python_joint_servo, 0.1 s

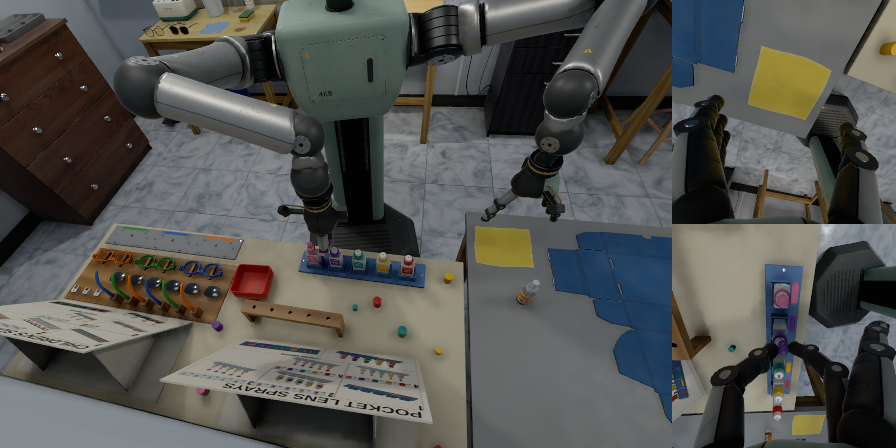R joints 113 21 -111 110 -71 19 2, 461 -71 894, -6 0 -100, -99 8 6, 10, tips 0 -16 145, 23 94 137, 0 12 147, -23 96 135. L joints 138 68 -141 121 -77 11 -131, 419 393 889, -1 0 -100, 4 -100 0, 126, tips 0 76 145, 23 -74 147, 0 -74 147, -23 -74 147. Torso joints 648. Base. Camera 916 24 1557, -60 -9 -79, 1 99 -12
right.servo_j([1.972, 0.369, -1.944, 1.917, -1.236, 0.334, 0.037])
right.gripper.move(0.010)
right.move_thumb(0.000, -0.016, 0.145)
right.move_index(0.023, 0.094, 0.137)
right.move_middle(0.000, 0.012, 0.147)
right.move_ring(-0.023, 0.096, 0.135)
left.servo_j([2.402, 1.188, -2.456, 2.115, -1.352, 0.190, -2.279])
left.gripper.move(0.126)
left.move_thumb(0.000, 0.076, 0.145)
left.move_index(0.023, -0.074, 0.147)
left.move_middle(0.000, -0.074, 0.147)
left.move_ring(-0.023, -0.074, 0.147)
torso.move(0.648)
base.move(0.000, 0.000, 0.000)

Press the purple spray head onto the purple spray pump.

right.servo_j([1.955, 0.346, -1.945, 1.893, -1.227, 0.320, 0.038])
right.gripper.move(0.000)
right.move_thumb(0.000, -0.014, 0.145)
right.move_index(0.023, 0.098, 0.133)
right.move_middle(0.000, 0.009, 0.146)
right.move_ring(-0.023, 0.098, 0.133)
left.servo_j([2.403, 1.188, -2.456, 2.117, -1.353, 0.190, -2.278])
